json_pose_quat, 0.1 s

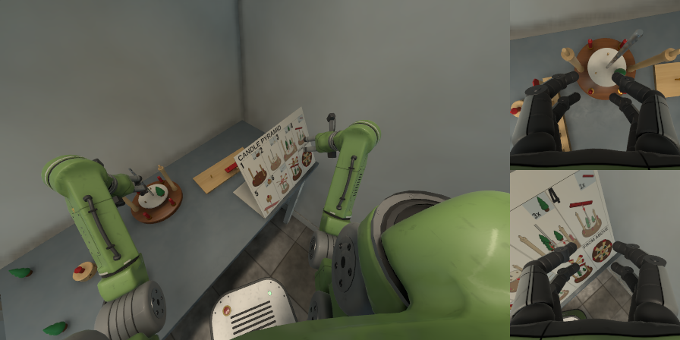R 516 -412 215, 70 -13 -71, -18 -98 0, 51, tips 18 -34 147, 18 34 147, -18 34 147, -18 -34 147. L 525 289 176, 44 13 -89, 31 -95 1, 48, tips 19 32 147, 18 -32 147, -18 -31 146, -18 32 147. Base. Camera 104 -24 676, 60 -20 -78, -31 -95 0
{"right": {"position": [0.516, -0.412, 0.215], "rotation": [0.035, 0.920, -0.081, 0.382], "gripper": 0.051, "thumb": [0.018, -0.034, 0.147], "index": [0.018, 0.034, 0.147], "middle": [-0.018, 0.034, 0.147], "ring": [-0.018, -0.034, 0.147]}, "left": {"position": [0.525, 0.289, 0.176], "rotation": [0.031, -0.960, -0.153, -0.233], "gripper": 0.048, "thumb": [0.019, 0.032, 0.147], "index": [0.018, -0.032, 0.147], "middle": [-0.018, -0.031, 0.146], "ring": [-0.018, 0.032, 0.147]}, "base": [0.000, 0.000, 0.000]}

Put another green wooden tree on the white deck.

{"right": {"position": [0.517, -0.412, 0.215], "rotation": [0.036, 0.920, -0.081, 0.382], "gripper": 0.052}, "left": {"position": [0.505, 0.346, 0.197], "rotation": [0.036, -0.956, -0.183, -0.226], "middle": [-0.018, -0.032, 0.146]}}
